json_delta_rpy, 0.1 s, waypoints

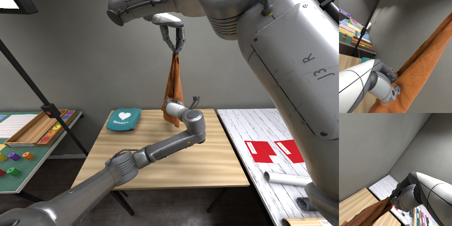R 712 -42 544, 5 -20 -98, 20 -96 21, 0, tips 19 50 133, 26 60 137, 7 54 134, -11 52 131. L 705 -54 281, 91 -22 -35, -24 -97 0, 2, tips 18 -47 130, 24 -65 134, 6 -65 134, -12 -64 132. Base. Camera 142 -2 677, 76 -2 -65, -3 -100 0

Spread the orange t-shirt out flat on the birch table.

{"right": {"position": {"x": 0.0, "y": -0.2, "z": 0.2}, "rotation": {"roll": -0.4, "pitch": 0.1, "yaw": 0.7}, "thumb": {"thumb_x": 1.7, "thumb_y": 16.0, "thumb_z": -7.8}, "index": {"index_x": -3.7, "index_y": -16.7, "index_z": -6.9}, "middle": {"middle_x": -0.4, "middle_y": -3.8, "middle_z": -1.9}, "ring": {"ring_x": 0.0, "ring_y": -0.1, "ring_z": 0.0}}, "left": {"position": {"x": 0.3, "y": 1.2, "z": -0.5}, "rotation": {"roll": 0.0, "pitch": -0.1, "yaw": 0.7}, "grip": 0.00, "thumb": {"thumb_x": 0.0, "thumb_y": -11.5, "thumb_z": -4.5}, "index": {"index_x": -1.0, "index_y": 11.4, "index_z": -3.5}, "middle": {"middle_x": 0.0, "middle_y": 4.9, "middle_z": -1.5}, "ring": {"ring_x": 0.0, "ring_y": 1.6, "ring_z": -0.5}}, "base": {"forward": 0.4, "left": 0.4, "turn_left": 0.0}}
